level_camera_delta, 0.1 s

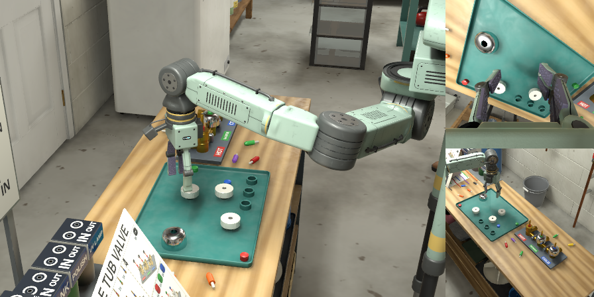R -85 747 1254, 0 100 0, -35 0 94, 71. Camera 869, 1 47 88, 100 -1 0

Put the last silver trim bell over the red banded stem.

R493514445500494500500
